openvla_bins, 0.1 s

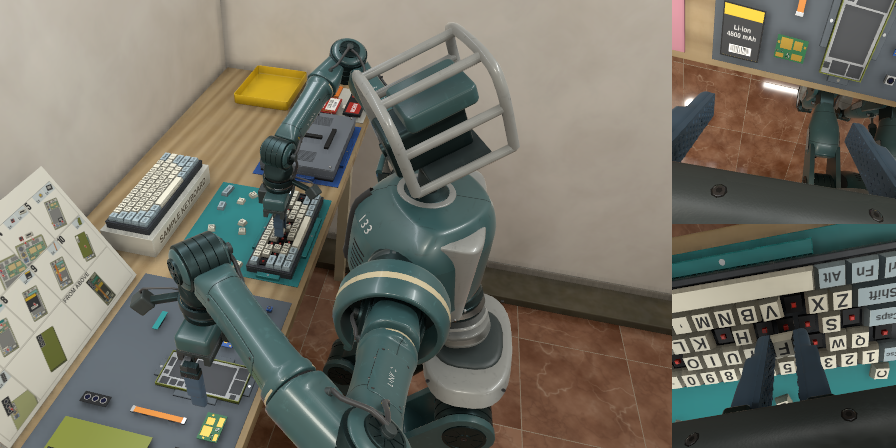R -130 10 1292, -4 77 64, -16 63 -76, 18. L -177 206 812, -4 77 64, 22 -61 76, 110. Base. Camera 887, 4 -77 -64

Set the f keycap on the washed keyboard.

128 128 128 126 130 129 32 128 128 128 128 128 128 255 128 128 128
